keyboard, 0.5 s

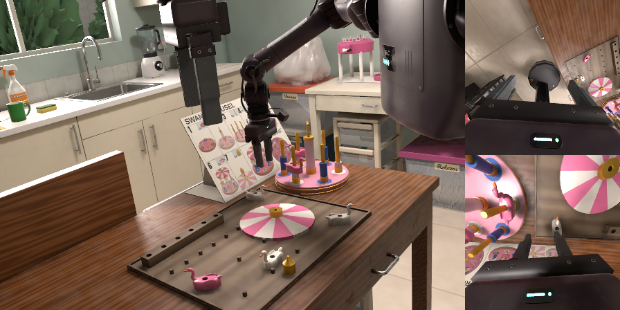R 40 461 1323, 1 100 0, -56 0 -83, 46. L -52 108 541, 0 100 0, -26 0 96, 110. Base. Camera 586, -4 31 95, 99 13 0

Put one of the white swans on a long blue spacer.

R> a37 f32 s24 q3
